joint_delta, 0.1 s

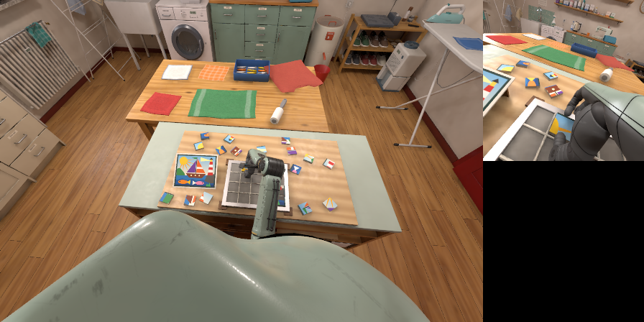R joints -35 4 109 20 -77 3, 435 384 32, -22 26 -94, 76 65 0, 24, tips 23 26 129, 23 85 131, 8 54 76, -13 51 67. Torso joints 627. Base. Head 46 55. Camera 80 52 796, 39 41 -82, 72 -69 0

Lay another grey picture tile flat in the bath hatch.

R500499498500503499501t500499500i500501500m500500501r500500500 B500500500 E500500
